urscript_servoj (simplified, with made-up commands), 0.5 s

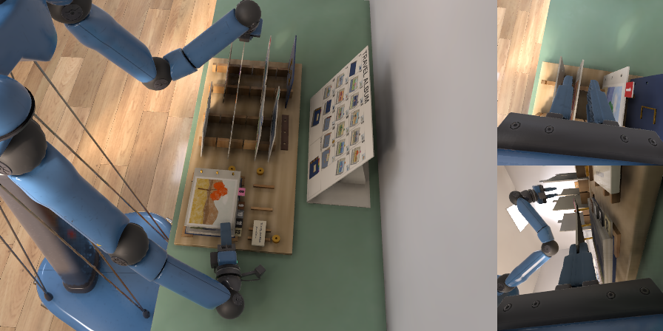R joints 15 22 35 78 -108 145, 457 -101 60, -11 99 0, 1 0 -100, 2. L joints 26 23 97 -32 -104 -134, 487 543 202, -6 55 -83, 99 -6 -11, 24. Torso joints 723. Base. Camera 545 -805 1399, -2 57 -82, 100 4 0
right: servoj([0.2597, 0.3809, 0.6189, 1.3591, -1.8801, 2.5292])
right: rq_move(250)
left: servoj([0.4530, 0.3933, 1.6864, -0.5663, -1.8209, -2.3304])
left: rq_move(189)
set_torso([0.723])
set_base([0.000, 0.000, 0.0000])

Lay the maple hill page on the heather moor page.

right: servoj([0.2585, 0.3553, 0.6861, 1.3367, -1.8655, 2.5696])
right: rq_move(255)
set_base([0.000, 0.000, -0.0001])
